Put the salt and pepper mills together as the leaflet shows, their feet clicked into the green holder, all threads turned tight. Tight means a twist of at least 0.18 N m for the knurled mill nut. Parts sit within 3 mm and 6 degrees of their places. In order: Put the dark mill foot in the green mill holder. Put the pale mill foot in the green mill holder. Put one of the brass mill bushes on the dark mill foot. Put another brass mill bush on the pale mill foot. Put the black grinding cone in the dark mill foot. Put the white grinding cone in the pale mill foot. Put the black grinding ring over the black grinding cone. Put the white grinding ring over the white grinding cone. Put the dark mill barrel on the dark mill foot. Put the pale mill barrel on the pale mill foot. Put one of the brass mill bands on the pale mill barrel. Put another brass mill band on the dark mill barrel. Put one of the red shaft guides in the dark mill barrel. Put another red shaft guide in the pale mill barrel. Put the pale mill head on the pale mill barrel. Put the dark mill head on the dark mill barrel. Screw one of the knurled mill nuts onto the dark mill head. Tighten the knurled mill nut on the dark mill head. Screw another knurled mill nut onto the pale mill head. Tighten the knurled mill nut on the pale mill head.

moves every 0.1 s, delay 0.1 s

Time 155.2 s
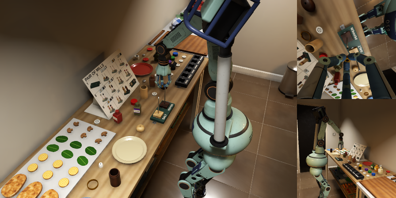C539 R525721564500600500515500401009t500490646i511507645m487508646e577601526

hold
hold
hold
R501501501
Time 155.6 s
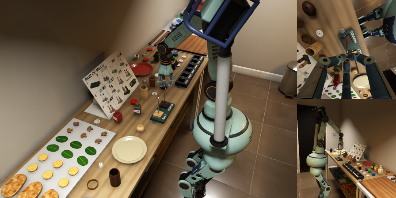C539 R527722565500600500515500401009t500490646i511507645m487508646e577601526

R502501502i485494492
R503502502
R503502502
R503502502
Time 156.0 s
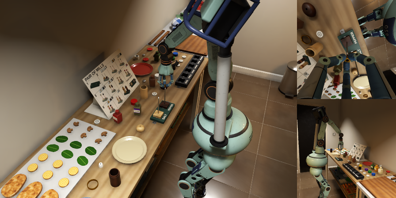C539 R528723566500600500515500401009t500490646i511507645m487508646e577601526

R502504502
R501505501
R500505500
R500504500501500500500
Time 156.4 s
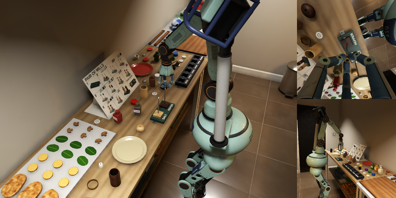C539 R528725566500600500515500401009t500490646i511507645m487507646e576602527

R500504500
R500504500
R500500500
hold
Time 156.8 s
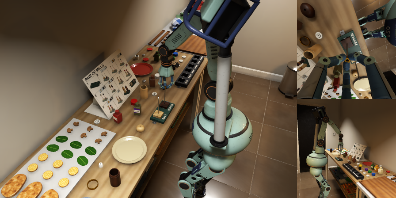C539 R528726566500600500515500401009t500490646i511507645m487507646e576602527

hold
hold
hold
hold
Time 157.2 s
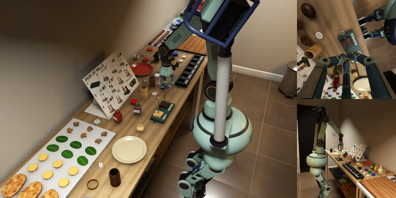C539 R528725566500600501515500401009t500490646i511507645m487507646e576602527

R500499500
hold
R500499500
R500499500
R500498500
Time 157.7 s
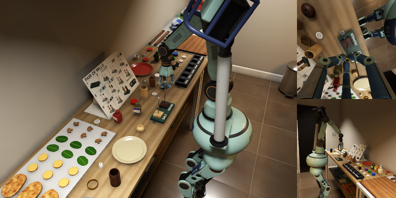C539 R528725566500600501515501401009t500490646i511507645m487507646e576602527

hold
R500499500
R500499500500501500500
R500499500500507500500t499511494i486494493m518491490
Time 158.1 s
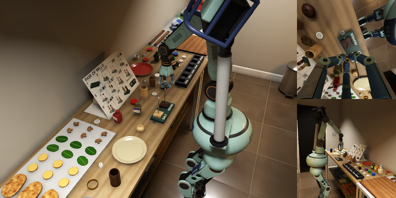C539 R528724566500600501514501401009t500490646i511507645m487507646e577601527

R500499500500514500500
R500499500500517500500
R500498500500517500500
R500498500500517500500
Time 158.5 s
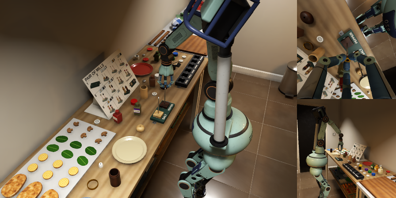C539 R528724566500600501494501400009t500491646i512507646m487508646e577601526

R500499500500517500500
R500499500500517500500
R499499500500517500500
R499499500500517500500
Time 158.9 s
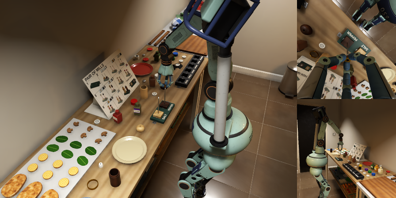C539 R528723566500600501468501405009t500491646i512507646m487508646e577601526

R499499500499517500500
R500499500499517500500
R500499500500517500500
R499499499500517500500
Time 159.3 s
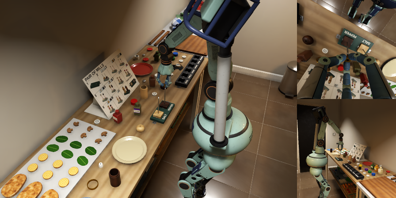C539 R528723566500600500444500417009t500491646i512507646m487508646e577601526

R499499499500517500500
R499500500500517500500
R499500500500516500500
R500499500500513500500t499510495i484494492m518490489
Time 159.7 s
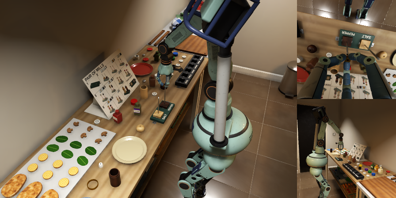C539 R527722566500600500425500434009t500491646i512507646m487508646e577601526

R500499500500510500500
hold
hold
hold
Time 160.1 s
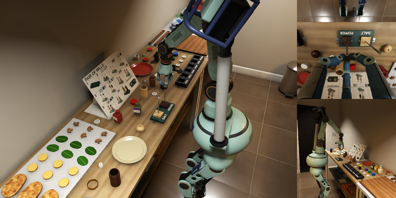C539 R527722566500600500417500444009t500490646i511507646m487508646e577601526

R501500500
R503501499
R504502499500501501500
R503504499
R502505499500500500500
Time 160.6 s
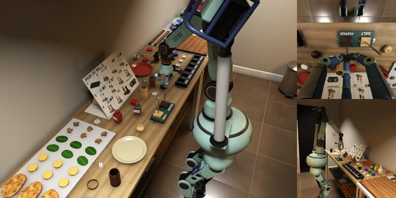C539 R528723566500600500417500444009t500490646i511507646m487508646e578601526

R500505500
R500505500
R500505500
R500504500
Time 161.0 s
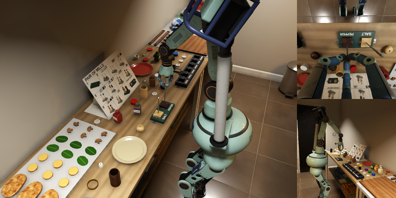C539 R529725565500600500417500444009t500490646i511507646m487508646e576601527

hold
hold
hold
R500509500
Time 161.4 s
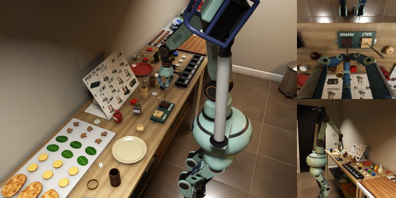C539 R529726565500600500417500444009t500490646i511507646m487508646e576602527

R500519500
R500527500
R500531500
R500534500
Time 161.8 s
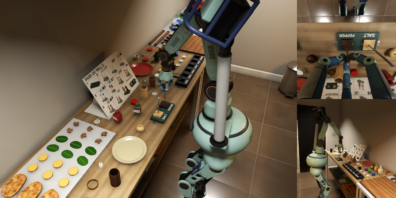C539 R529737565500600500417500444009t500490646i511508646m487508646e568604533

R500533500
R500527500
R501519500
R501510500
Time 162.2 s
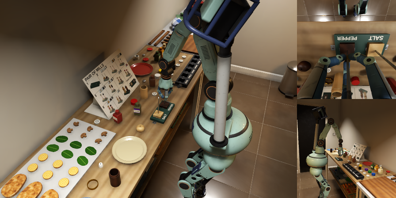C539 R529749566500600500417500444009t500491646i511508646m487508646e559609540

Rt499510495i485493491m518491489
hold
hold
R500499500t499505497i492497496m509495495
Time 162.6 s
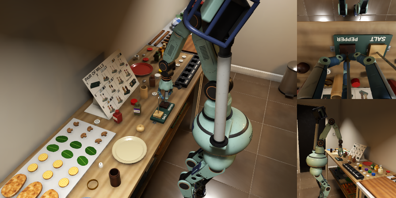C539 R529750565500600500417500444009t500490646i511507646m487508646e558609541

R500498500t500500499i500501500m500499500
R500497500t500498500i502502500m498501500
R500495500t500496500i503502500m497502500
R500485500500499500500t500487500i509505500m491505500
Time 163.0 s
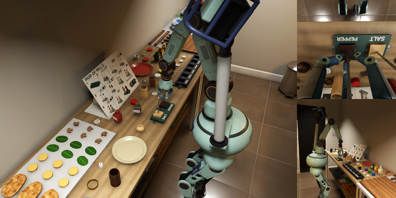C539 R529748565500600500417500444014t500488646i514509646m485509646e559609540

R500473500500498500500t500484500i512506500m488507500
R500460500500497500500t500488500i508504500m493504500
R501452502500496500500
R506452509500496500500
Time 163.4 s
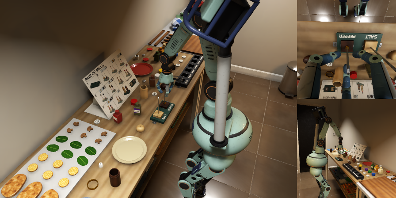C539 R529732566499600500420500440038t500473646i523514646m476514646e572603530

R512459518500496499500
R517478531500496499500
R521498541500496500500
R520507548500496500500
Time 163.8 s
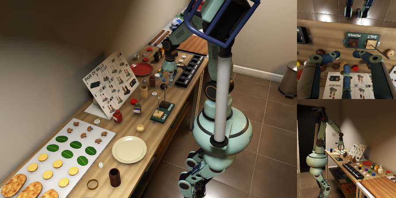C539 R536722578499600500424499436038t500473646i523514646m476514646e577601528

R517509551501495499500
R511509551501496499500
R505509553501496500500
R499509552501496500500
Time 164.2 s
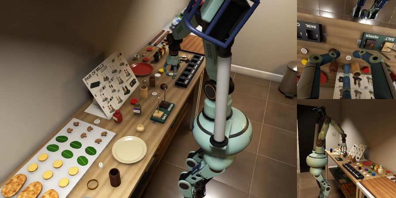C539 R541725600499600500428499431038t500473646i523514646m476514646e571606542

R495509550501496499500
R494508541501497500500
R494506529501498500500
R497502514501499500500
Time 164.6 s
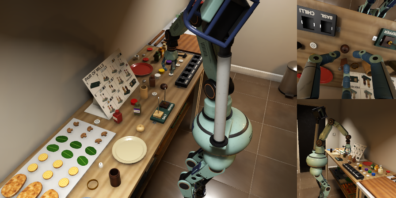C539 R539728618500600499431500428038t500473646i523514646m476514646e566612556

R499500504
hold
hold
hold
B500497502
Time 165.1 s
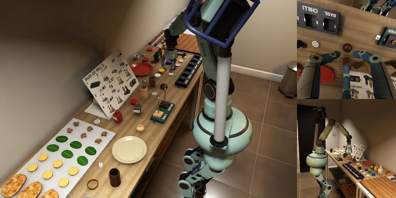C539 R538728619500600500431500427038t500473646i523514646m476514646e566612557

B500493504
R500501501 B500490505
B500487506
B500484508
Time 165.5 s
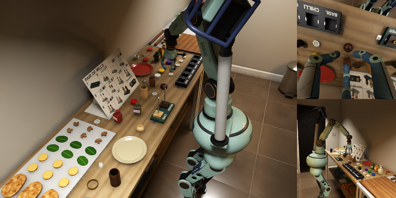C539 R538728622500600500432500426038t500473646i523514646m476514646e567612560

B500481510
B500479512
B500476513
B500473514
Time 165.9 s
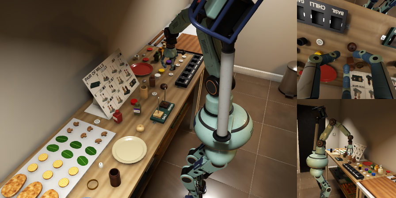C539 R538728628500600500435500424038t500473646i523514646m476514646e569612568

B500471516
B500469517
B500467518
B500465518
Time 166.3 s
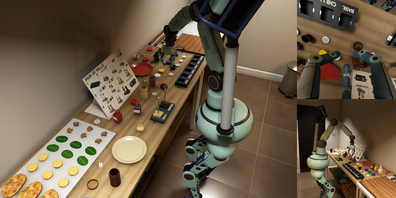C539 R538728637500600500439500421038t500473646i523514646m476514646e572612579

B500464519
B500463520
B500462521
B500462521
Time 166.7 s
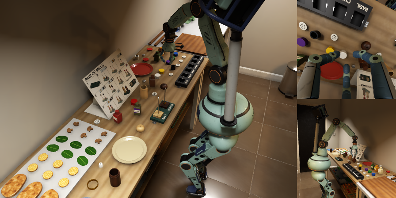C539 R537728649500600500443500418038t500473646i523514646m476514646e575612593

B500462520
B500461520
B500462521
B500462521
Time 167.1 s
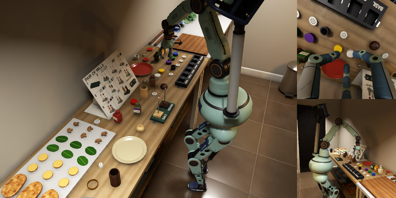C539 R536728661500600500449500414038t500473646i523514646m476514646e576612608

B500463519
B500464519
B501466518
R500500500 B501467518
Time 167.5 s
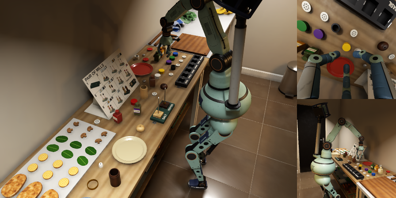C539 R533728673500600500454500411038t500473646i523514646m476514646e577612622

B500469517
B499472515
B500474514
B500476513
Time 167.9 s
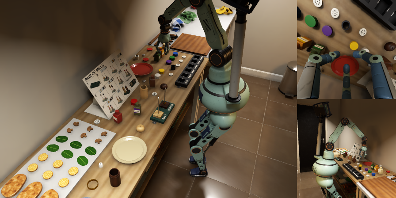C539 R531728682500600500458500409038t500473646i523514646m476514646e577612633

B500478512
B500481510
B500485508
B500488506
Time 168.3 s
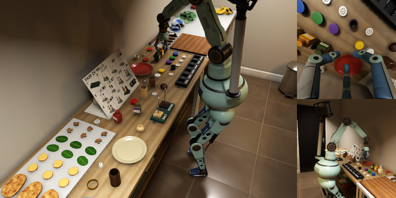C539 R529728689500600500462500408038t500473646i523514646m476514646e577612641

B500491505
B500494503
hold
hold
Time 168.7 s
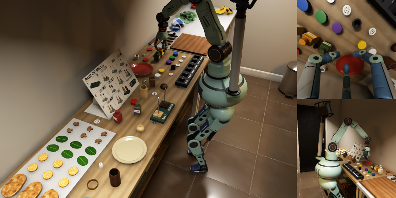C539 R528728691500600500463500407038t500473646i523514646m476514646e577612643

hold
hold
hold
R497502513500498500500
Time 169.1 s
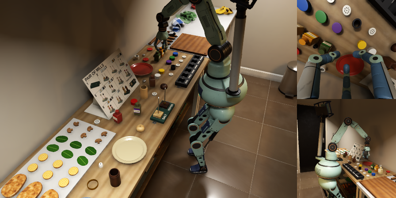C539 R528728691500600500463500407038t500473646i523514646m476514646e577612643

R494504526500497500500
R492507537500496500500
R491509545500494500500
R490509549500494500500
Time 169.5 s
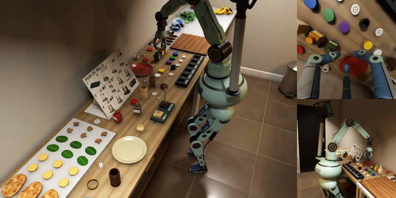C539 R525730703500600500468500405038t500473646i523514646m476514646e572619653

R490508549501494500500
R490508548501494500500
R490509547501494500500
R490509548501494501500
